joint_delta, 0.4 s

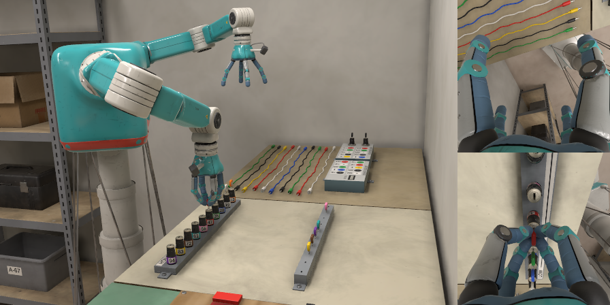R joints 35 86 -62 135 69 -71 -49, 274 -362 82, -2 0 -100, -33 94 0, 7, tips 0 -10 122, 10 0 122, 0 10 122, -10 0 122. L joints 94 41 -64 90 -80 101 -19, 458 108 342, 0 0 -100, 0 -100 0, 126, tips 0 73 123, 73 0 123, 0 -73 123, -73 0 123. Torso joints 518. Base. Camera 185 -1582 498, 12 97 -23, 99 -13 -5

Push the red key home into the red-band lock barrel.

R484480487478473513496493t500506497i490499494m500489494r510499494 L501497499496500501499500 B500500500
